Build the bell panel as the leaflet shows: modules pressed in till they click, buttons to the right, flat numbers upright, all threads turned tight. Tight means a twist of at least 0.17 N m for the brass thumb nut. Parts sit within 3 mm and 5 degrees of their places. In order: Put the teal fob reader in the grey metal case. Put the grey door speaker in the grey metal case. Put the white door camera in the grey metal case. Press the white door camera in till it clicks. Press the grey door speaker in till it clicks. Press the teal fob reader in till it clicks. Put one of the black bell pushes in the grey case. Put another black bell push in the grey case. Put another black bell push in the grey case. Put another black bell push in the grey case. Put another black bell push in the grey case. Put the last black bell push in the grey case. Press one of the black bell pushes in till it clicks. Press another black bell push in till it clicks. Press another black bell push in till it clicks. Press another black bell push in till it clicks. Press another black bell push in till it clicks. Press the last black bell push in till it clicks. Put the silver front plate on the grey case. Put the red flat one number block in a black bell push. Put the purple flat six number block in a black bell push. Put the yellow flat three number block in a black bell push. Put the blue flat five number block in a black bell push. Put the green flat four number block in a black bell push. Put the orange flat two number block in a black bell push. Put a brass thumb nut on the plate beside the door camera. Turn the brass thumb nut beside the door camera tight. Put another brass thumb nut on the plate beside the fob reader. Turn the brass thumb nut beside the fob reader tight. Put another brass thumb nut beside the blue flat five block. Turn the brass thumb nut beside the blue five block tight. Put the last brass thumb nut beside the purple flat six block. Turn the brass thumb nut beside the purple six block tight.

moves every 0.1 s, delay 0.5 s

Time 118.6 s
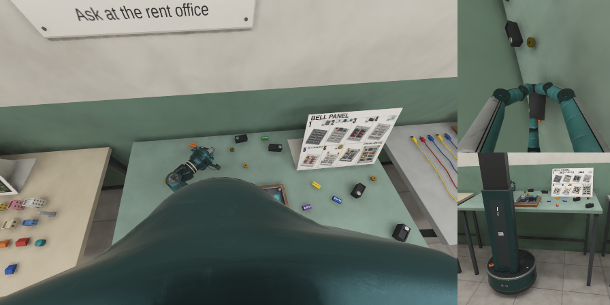C562 R479688348534563570437571467047t500490654i510506653m436537652e491648254 E493562

Rt500500501m511493502
hold
hold
hold
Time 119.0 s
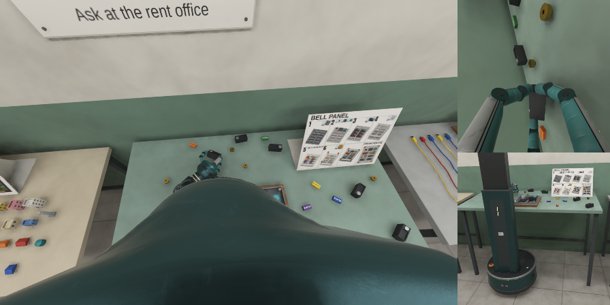C562 R488692342543547577439578487048t500490652i510506652m434538652e492648253 E493562

hold
R499502500501500499500
R499504499502500499500
R500506499504500498500
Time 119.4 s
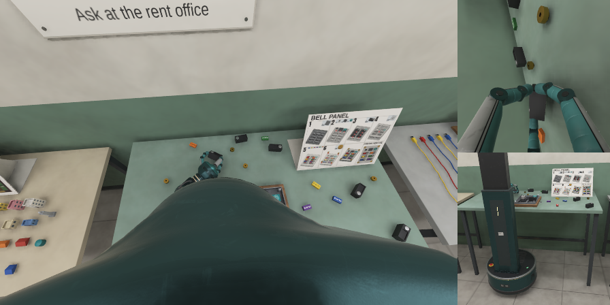C562 R488693342544546577439578488047t500490651i510506653m435537652e492648254 E493562

R500507499504500498500
R499506498
R497504496499500501500
R497502495497500501500
